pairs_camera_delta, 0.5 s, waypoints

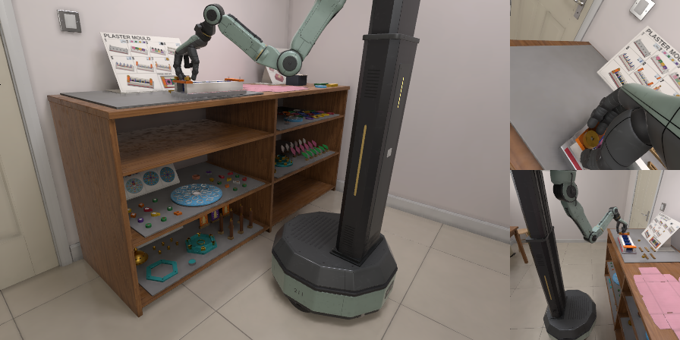R -283 -397 1237, -3 94 35, -91 -16 37, 36, tips 19 29 149, 31 84 150, 8 83 150, -14 48 80. Base. Camera 1045, 2 -94 -35

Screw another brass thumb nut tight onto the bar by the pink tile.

position x=-3 y=-35 z=-9 rotation rx=-0.1 ry=-2.2 rz=-1.4 grip=+1 thumb thumb_x=+0 thumb_y=+0 thumb_z=+0 index index_x=+0 index_y=+0 index_z=+0 middle middle_x=+0 middle_y=+0 middle_z=+0 ring ring_x=+0 ring_y=+0 ring_z=-1 | base forward=+0 left=+0 turn_left=+0.0
